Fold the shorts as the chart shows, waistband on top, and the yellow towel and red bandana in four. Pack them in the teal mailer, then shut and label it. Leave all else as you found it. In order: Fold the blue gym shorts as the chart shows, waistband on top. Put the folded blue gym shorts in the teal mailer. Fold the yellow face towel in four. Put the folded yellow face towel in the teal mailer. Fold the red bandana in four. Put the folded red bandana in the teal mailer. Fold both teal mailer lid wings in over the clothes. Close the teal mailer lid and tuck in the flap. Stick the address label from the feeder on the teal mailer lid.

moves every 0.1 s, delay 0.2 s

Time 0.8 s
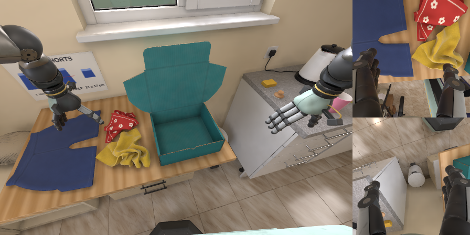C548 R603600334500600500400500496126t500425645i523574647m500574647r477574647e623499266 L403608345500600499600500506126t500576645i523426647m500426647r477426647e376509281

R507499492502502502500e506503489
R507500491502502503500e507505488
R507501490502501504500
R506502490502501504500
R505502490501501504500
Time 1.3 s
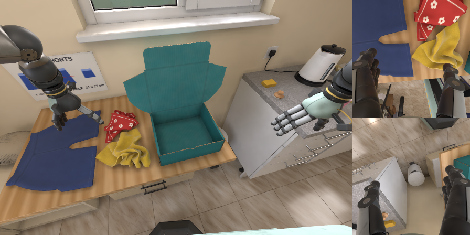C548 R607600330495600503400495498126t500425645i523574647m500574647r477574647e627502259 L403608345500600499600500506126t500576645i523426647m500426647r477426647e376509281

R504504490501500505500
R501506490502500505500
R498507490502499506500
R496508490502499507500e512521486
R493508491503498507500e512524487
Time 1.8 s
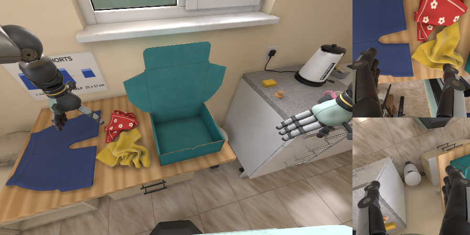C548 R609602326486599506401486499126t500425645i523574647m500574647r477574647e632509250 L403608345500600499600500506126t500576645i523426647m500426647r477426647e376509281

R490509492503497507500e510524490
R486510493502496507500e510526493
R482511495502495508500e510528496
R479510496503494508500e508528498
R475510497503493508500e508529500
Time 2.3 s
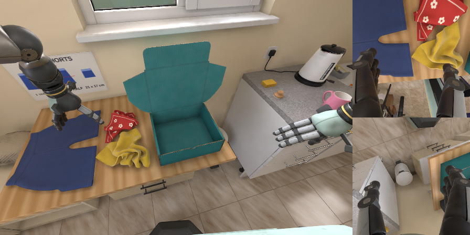C548 R604607322472596510404473493126t500425645i523574647m500574647r477574647e638521243 L403608345500600499600500506126t500576645i523426647m500426647r477426647e376509281

R472509499503492508500e506530506
R469507500504490508500e504530509
R466505501504489507500e504528511
R464503502504489507500e502526515
R463502501504488506500e501524518
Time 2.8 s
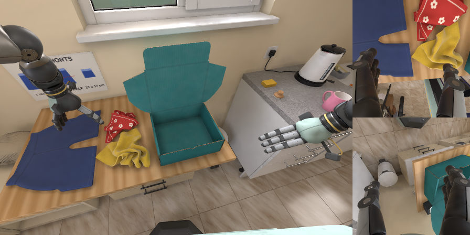C548 R590613321456589510411459478126t500425645i523574647m500574647r477574647e642536243 L403608345500600499600500506126t500576645i523426647m500426647r477426647e376509281

R462501501505486506500e500522521
R462499500505485505500
R462497500505484504500
R463496499506484502500e496514527
R465495498506484501500e495506527
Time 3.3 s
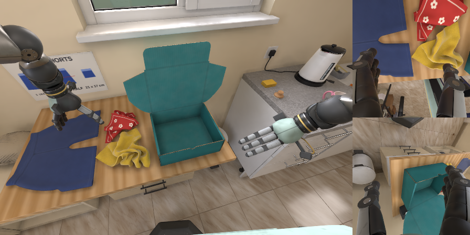C548 R569614323445583504425453453126t500425645i523574647m500574647r477574647e642548252 L403608345500600499600500506126t500576645i523426647m500426647r477426647e376509281

R468494497506484501500e494501527
R469493495506483500500e492498529
R472493495506483498500e490496530
R476494495506484497500e489492528
R480494495506484496500e488487527
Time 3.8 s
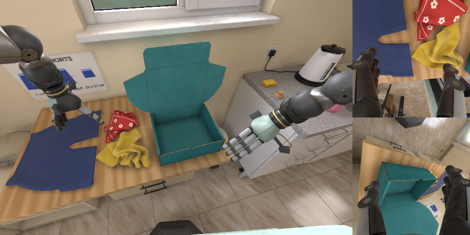C548 R551612322443582496445458428126t500425645i523574647m500574647r477574647e639552267 L403608345500600499600500506126t500576645i523426647m500426647r477426647e376509281

R484494494506485495500e488485525
R487495494506485494500e489483524
R490495494506486494500e487481521
R494495495506487493500e488478518
R498496496506488492500e487476516
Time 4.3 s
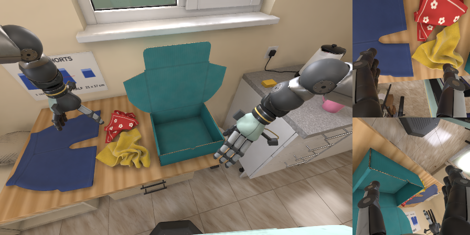C548 R541609319452587489467470410126t500425645i523574647m500574647r477574647e633544280 L403608345500600499600500506126t500576645i523426647m500426647r477426647e376509281

R501496497505489492500e488475513
R503496497505489492500e487475511
R505496498505490492500e488476509
R507495499505492492500e487477507
R509495499504493491500e488477506
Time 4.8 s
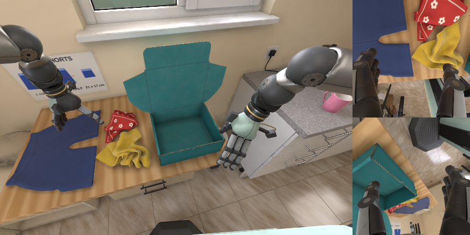C548 R540607318468594489485484402126t500425645i523574647m500574647r477574647e627531288 L403608345500600499600500506126t500576645i523426647m500426647r477426647e376509280

R510495500504493492500e489477503
R510495501504494493500e490478501
R511495500504495493500e489479500
R511495500503496493500e490481500
R510495501503497494500e491484499
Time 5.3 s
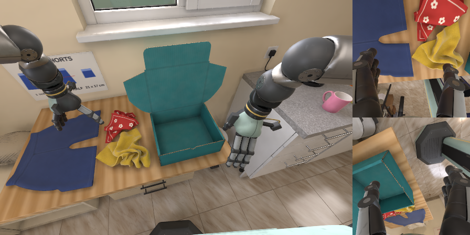C548 R546605318484598494498493400126t500425645i523574647m500574647r477574647e622519289 L403608345500600499600500506126t500576645i523426647m500426647r477426647e376509281

R509495501503497494500e492485499
R509495500502497495500e492487499
R508496500502498496500e494489499
R507496500502499496500e495491500
R505497500501499497500e495493500
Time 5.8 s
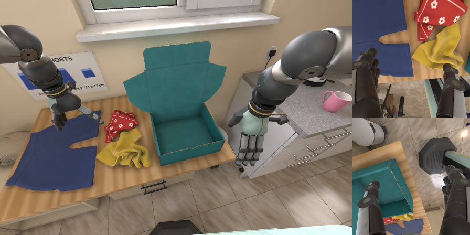C548 R551603319495600498504498400126t500425645i523574647m500574647r477574647e618510288 L403608345500600499600500506126t500576645i523426647m500426647r477426647e376509280

R503498500
R502498499500500499500
hold
hold
hold
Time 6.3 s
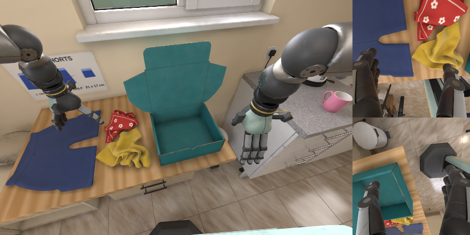C548 R554601320500600500505500400126t500425645i523574647m500574647r477574647e617507287 L403608345500600499600500506126t500576645i523426647m500426647r477426647e376509280

hold
hold
hold
R501499498
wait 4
L499499498
L497498498501499500500
L494497497501497500500
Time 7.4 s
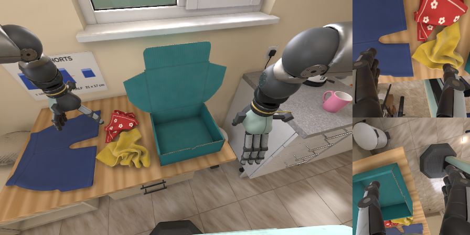C548 R554601319500600500505500400126t500425645i523574647m500574647r477574647e617507287 L403608345500600499600500506126t500576645i523426647m500426647r477426647e376509281

L492496496501496501500
L490495496501495501500e500495496
L488493495501494500500e499494494
R500500499 L487492494501494500500e497496492
L485493493501493501500e496497490
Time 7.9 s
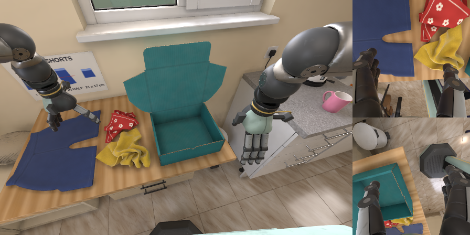C548 R554601319500600500505500400126t500425645i523574647m500574647r477574647e617507287 L400606344499600501599501511126t500576645i523426647m500426647r477426647e375509278

L483493492501491501500e496497489
L482491491502491500500e495496486
L480491489502490500500e494496484
L480492488502489500500e493498483
L480493487502488499500e493499482
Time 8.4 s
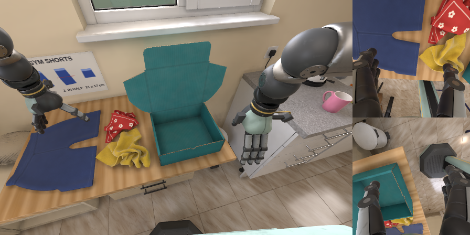C548 R554601320500600499505499400126t500425645i523574647m500574647r477574647e617507287 L391603341499600503597501526126t500576645i523426647m500426647r477426647e371506270

L480493486502487499500e493499481
L481494485502487498500e493500481
L482495484502486498500e492502480
L484497483502486497500e492504479
L486498482502486496500e492505478
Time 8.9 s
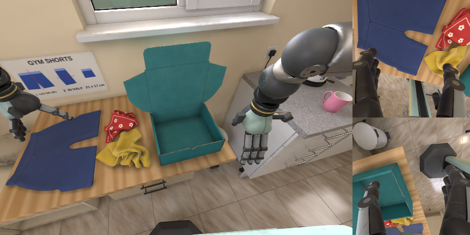C548 R554601320500600499505499400126t500425645i523574647m500574647r477574647e617507287 L380599334500600507588497548126t500576645i523426647m500426647r477426647e367506258

L488500482501485496500e492507479
L490502482501485495500e492509479
L493504483501486494500e491512479
L496506484501486493500e491514480
L500508485501486492500e492516481
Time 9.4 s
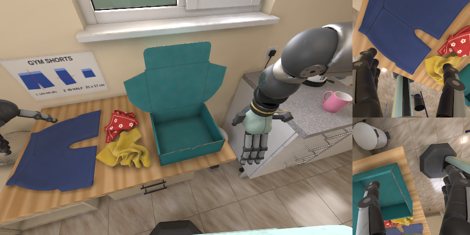C548 R554601320500600499505499400126t500425645i523574647m500574647r477574647e617507287 L372599325505599511571489570126t500576645i523426647m500426647r477426647e361510245

L504509486501486492500e492518482
L508510488500487491500e492520485
L512512490500488490500e493521488
L515512492499489490500e493523490
L520512494499490490500e493526493
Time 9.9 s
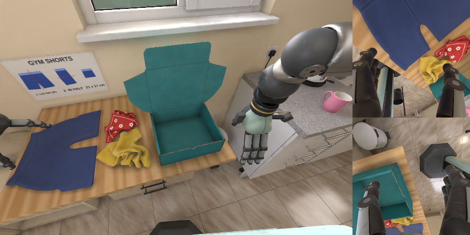C548 R554601320500600500505500400126t500425645i523574647m500574647r477574647e617507287 L373604318517597515547478585126t500576645i523426647m500426647r477426647e356520234

L524512497499491490500e493528495
L527511499498492489500e494528500
L530509500497493489500e495527504
L534508502497494490500e496527508
L536506504498495490500e497526509
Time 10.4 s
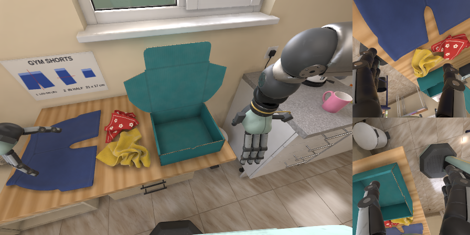C548 R554601320500600499505499400126t500425645i523574647m500574647r477574647e617507287 L384611317533593518525473593126t500576645i523426647m500426647r477426647e353534230

L537504504497497491500e498525514
L539502505497498492500e499522518
L540501505496499492500
L539499504496500493500
L538497503496500495500e501515522
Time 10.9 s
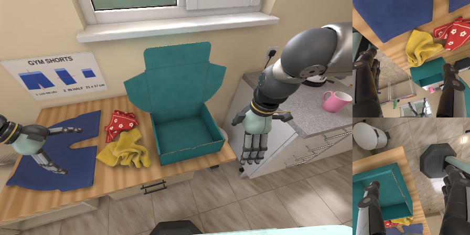C548 R554601320500600500505500400126t500425645i523574647m500574647r477574647e617507287 L404614319547587516513476596126t500576645i523426647m500426647r477426647e351547235

Re499499501 L538495502496501496500e502507524
L536494501496501497500e502503525
L536494500495502499500e505501528
L532494498495502500500e504498529
L529493497496502501500e505496526
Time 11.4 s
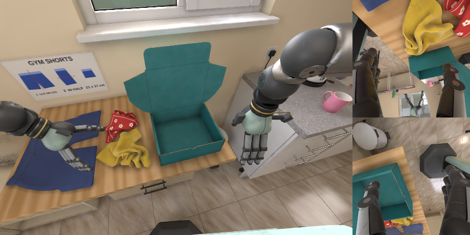C548 R554602320500600499505499400126t500425645i523574647m500574647r477574647e617507287 L425613321555583508511483598126t500576645i523426647m500426647r477426647e352553247

L526493496496502502500e505493526
L523493496497502503500e507489524
L519494495497501505500e507485523
L516495494497501506500e507483522
L512495494497500506500e510483520
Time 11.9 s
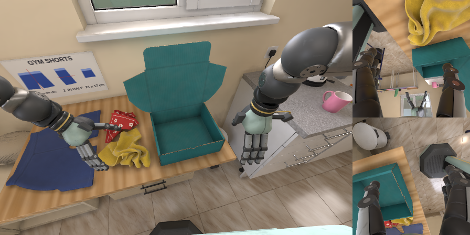C548 R554601320500600500505500400126t500425645i523574647m500574647r477574647e616507287 L440610319553585500515491598126t500576645i523426647m500426647r477426647e355550261

L509495494497500507500e508481518
L506496495498500508500e511479518
L503496495498499508500e509479514
L501495494499498508500e510477511
L498496494499498509500e511477511
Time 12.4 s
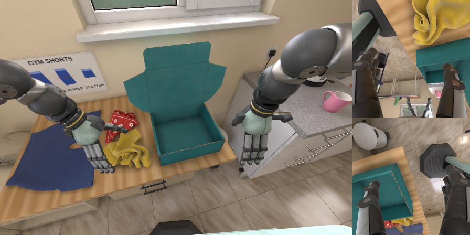C548 R554602320500600499505499400126t500425645i523574647m500574647r477574647e616507287 L446608316541591495516498599126t500576645i523426647m500426647r477426647e360539271

L496496496499497509500e510477509
L494496497500497508500e510478506
L493496497500497508500e510478505
L492496497500496508500e509479504
L491496497500496508500e508480502
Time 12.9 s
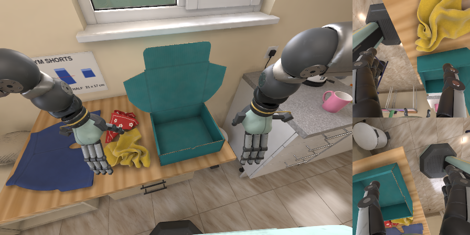C548 R554601320500600499505499400126t500425645i523574647m500574647r477574647e616507287 L444606314526596495511502599126t500576645i523426647m500426647r477426647e365527275

L490496497501496508500e509481501
L490496497501496507500e509482500
L491495498501496506500e509483500
L491495498501496506500e507485500
L491496498500497505500e507488500
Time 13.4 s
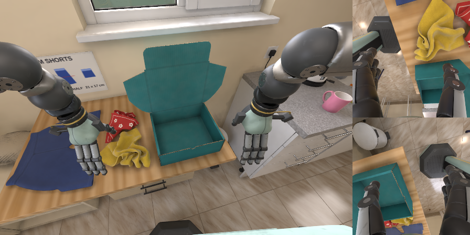C548 R554601320500600499505499400126t500425645i523574647m500574647r477574647e616507287 L438604313512599497503502600126t500576645i523426647m500426647r477426647e369516275

L492496499500497505500e505488499
L493497499501497504500e505490499
L494497498501498503500e504492499
L496497498501499503500e504494500
L496498498501499502500e504495500
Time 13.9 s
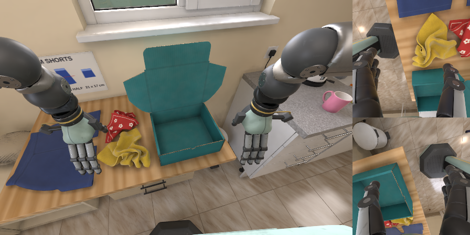C548 R554601320500600499505499400126t500425645i523574647m500574647r477574647e616507287 L433602313503600499496501600126t500576645i523426647m500426647r477426647e372509274

L498498499500499501500
hold
L500500499
hold
hold
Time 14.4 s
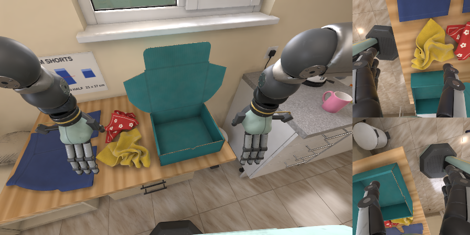C548 R554602320500600500505500400126t500425645i523574647m500574647r477574647e616507287 L432602313500600500495500600126t500576645i523426647m500426647r477426647e373507274

hold
L500499499
hold
L500498498
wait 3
B500502501
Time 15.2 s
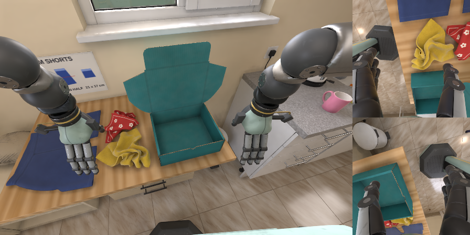C548 R554602320500600499505499400126t500425645i523574647m500574647r477574647e616507287 L432601313500600500495500600126t500576645i523426647m500426647r477426647e373507273

B502508502
B504517504
B506526507
B508534510
B510542511
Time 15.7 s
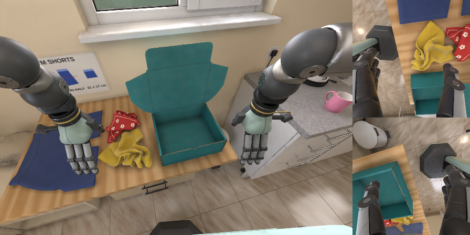C548 R553602320499600500505500400126t500425645i523574647m500574647r477574647e615507287 L431601313500600500495500600126t500576645i523426647m500426647r477426647e371507274

B511549513
B512555515
B513559516
B513561516
B514566518
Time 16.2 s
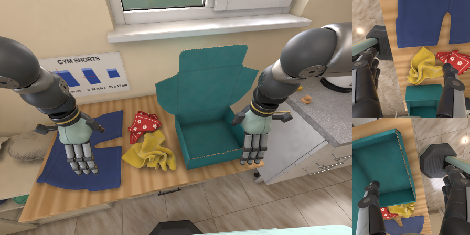C548 R554602320500600499505499400126t500425645i523574647m500574647r477574647e615507287 L431601313500600500495500600126t500576645i523426647m500426647r477426647e372507273

B514567518
L498500499 B514566518
B514565518
B514563518
B513560516
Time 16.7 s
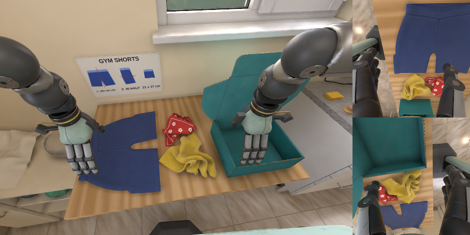C548 R554602320500600499505499400126t500425645i523574647m500574647r477574647e617507287 L432602313500600500495500600126t500576645i523426647m500426647r477426647e373507273

B512556515
B511550514
B510543512
B508535509
B506528507
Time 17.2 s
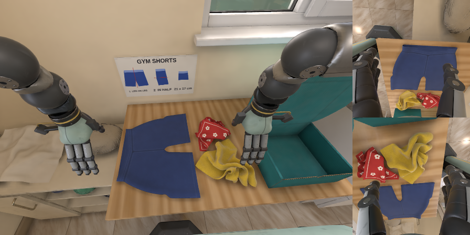C548 R554602319500600499505499400126t500425645i523574647m500574647r477574647e617507287 L432602313500600500495500600126t500576645i523426647m500426647r477426647e373507273

B505520506
B503510503
hold
hold
hold
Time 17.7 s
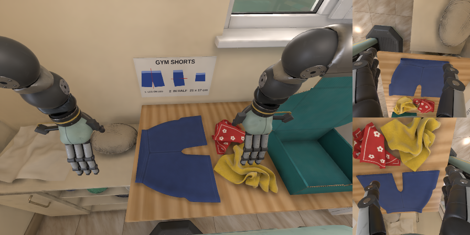C548 R555601319500600499505499400126t500425645i523574647m500574647r477574647e618507287 L432602313501600500495500600126t500576645i523426647m500426647r477426647e374507273

hold
hold
R490504512t500501500i500499500m500499500r500499500 L504505510t500498500i500502500m500502500r500502500
R484508524t500504500i500496500m500496500r500496500 L512509520t500495500i500505500m500505500r500505500
R482511530t500505500i500495500m500495500r500495500 L515511525t500495500i500505500m500505500r500505500
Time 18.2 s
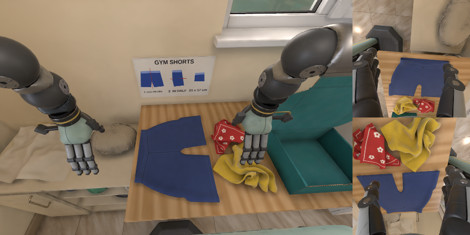C548 R554602320500600500505500400126t500425645i523574647m500574647r477574647e616507287 L432601313500600500495500600126t500576645i523426647m500426647r477426647e372507273

R483511529t500504500i500496500m500496500r500496500 L515510525t500496500i500505500m500505500r500505500
R484510527t500503500i500496500m500496500r500496500 L513509522t500496500i500504500m500504500r500504500
R484509525t500503500i500496500m500496500r500496500e477501519 L512509520i500504500m500504500r500504500
R484509524t500503500i500496500m500496500r500496500 L512510519t500497500i500504500m500504500r500504500
R485510524t500504500i500496500m500496500r500496500 L512511520t500496500i500504500m500504500r500504500e518502519
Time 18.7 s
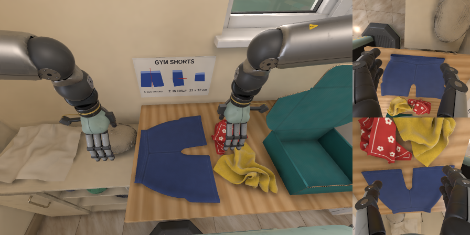C548 R545607335500600499505499400120t500430645i523568647m500568647r477568647e604507300 L439607325500600499495501600119t500569645i523433647m500433647r477433647e382508286

R486510525t500507499i500496499m500496499r500496499 L511511520i500504500m500504500r500504500
R487511524t500504499i500496499m500496499r500496499 L510511519t500496500i500504500m500504500r500504500
R488511523t500506500i500496500m500496500r500496500 L510510518t500494500i500504500m500504500r500504500
R489510521t500507500i500495500m500495500r500495500 L509510517501499500500t500491500i500504500m500504500r500504500
R490510520t500509500i500494500m500494500r500494500 L509511515t500491500i500504500m500504500r500504500
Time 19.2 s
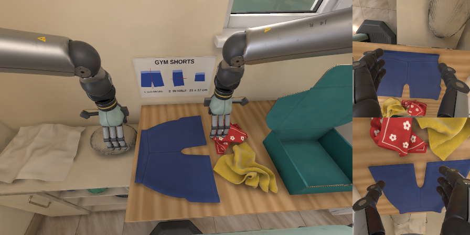C548 R537613349500600499505499400106t500437645i523561647m500561647r477561647e592510309 L445614337500600499495501600107t500564645i523439647m500439647r477439647e391510296

R491511520t500509500e487518514 L508511515t500492500i500505500m500505500r500505500
R493511520t500507500i500495500m500495500r500495500 L507511515t500493500
R494512519501500500500t500506500i500494500m500494500r500494500 L507511514t500493500i500505500m500505500r500505500
R493511518t500506500 L507511513t500494500i500504500m500504500r500504500
R493511517t500506500i500495500m500495500r500495500 L506512512t500494500i500505500m500505500r500505500
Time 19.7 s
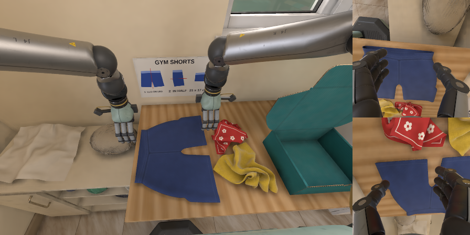C548 R532620361500600499505499400089t500447645i523554646m500554646r477554646e583517317 L450620346500600500494500600091t500554646i523446647m500446647r477446647e398514303

R494511517t500506500i500495500m500495500r500495500 L506512512t500494500i500504500m500504500r500504500
R495511517t500506500i500495500m500495500r500495500 L506512512t500494499i500506500m500506500r500506500e508518511
R495512517t500506499i500495500m500495500r500495500 L506511512t500494499e508519511
R494512516t500506499i500495500m500495500r500495500 L505512511t500494500i500506500m500506500r500506500
R495511515t500506500i500495500m500495500r500495500 L505512511t500495500i500505500m500505500r500505500
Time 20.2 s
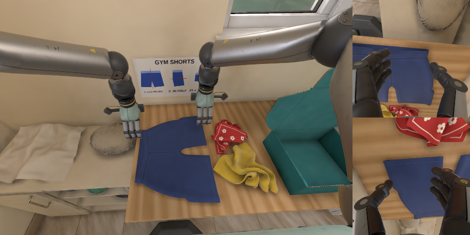C548 R529626372500600500505500400074t500454645i523546646m500546646r477546646e575523321 L453627354500600500494500600076t500546645i523452647m500452647r477452647e404520309

R496512515i500495500m500495500r500495500e485522508 L505513510i500506500m500506500r500506500
R496512514t500505500i500495500m500495500r500495500 L504512510t500496500i500505500m500505500r500505500
R497513513t500505500i500495500m500495500r500495500 L504512509t500496500i500506500m500506500r500506500
R497513513t500505500i500495500m500495500r500495500 L503512508t500495500i500505500m500505500r500505500
R497513512t500505500i500494500m500494500r500494500 L503513507t500495500i500506500m500506500r500506500
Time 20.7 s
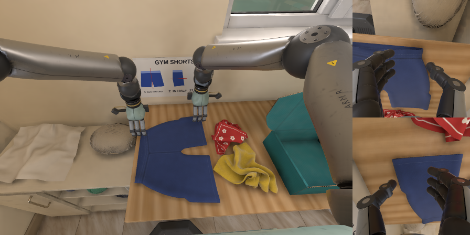C548 R526634381500600500505500400061t500461645i523539646m500539646r477539646e567531325 L456634360500600500494500600062t500540645i523460647m500460647r477460647e410526313

R497512511t500505500 L502512507t500495500i500505500m500505500r500505500
R499512510t500505500i500495500m500495500r500495500e485520503 L502511506t500495500i500505500m500505500r500505500
R500507505t500504500i500495500m500495500r500495500e491516502 L501507503t500495500i500505500m500505500r500505500
Ri500499500m500499500r500499500e495509501 Lt500498500i500501500m500501500r500501500
R500498499t500511497i500495499m500495499r500495499 Lt500492498i500504499m500504499r500504499
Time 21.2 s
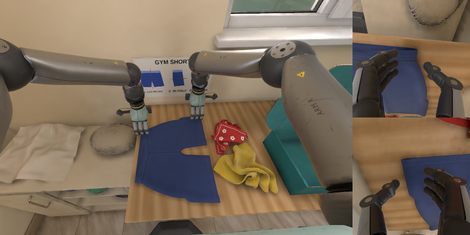C548 R525641388500600500505500400047t500467645i523532646m500532646r477532646e559539327 L458641365500600500494500600049t500534645i523467647m500467647r477467647e414532316

Rt500501500i500498500m500498500r500498500 Lt500498500i500502500m500502500r500502500
Rt500506499i500496500m500496500r500496500 Lt500496499i500502499m500502499r500502499
R501500498t500496501i500500501m500500501r500500501 L501500499t500501500i500501500m500501500r500501500
R501506498 L502506499i500501500m500501500r500501500
R502511499i500501500m500501500r500501500 L504511499
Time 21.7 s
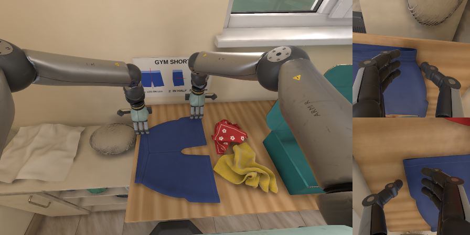C548 R525642389500600500505500400037t500473644i523528646m500528646r477528646e558541327 L458642365500600500494500600040t500528645i523471646m500471646r477471646e414532316

R502512499 L504512499
R501510498 L503509500
R500508498 L501508499e503513503
R500506499 L500506499e500513502
R500505499 L499505499e502511502
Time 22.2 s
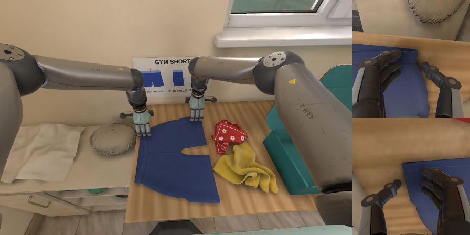C548 R525647389500600500505500400040t500471645i523528647m500528647r477528647e558544327 L459647365500600500494500600039t500529644i523472646m500472646r477472646e416536317

R500504498 L500504499
hold
L500504499
hold
hold
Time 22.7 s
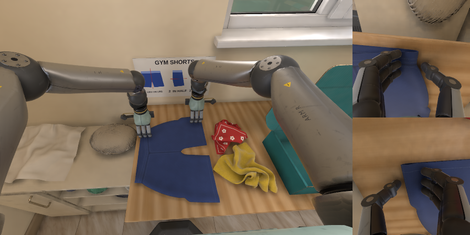C548 R525650389500600500505500400039t500470645i523528646m500528646r477528646e557546328 L459649366500600500494500600039t500529644i523472646m500472646r477472646e416539318

R501502498t500503500i500498500m500498500r500498500 L500504498t500498501i500502501m500502501r500502501
R501502497t500505499 Lt500496499i500501500m500501500r500502500
R500502497t500501500i500500501m500500501r500500501 L500504497t500499500r500501500
R500502497t500503501i500497501m500497501r500497501 L500504497t500497500i500503500m500503500r500503500
Rt500504501i500496501m500496501r500496501 L500503497t500496501i500503501m500503501r500504501
R501502497i500496500m500496500r500496500 L500503497i500503501
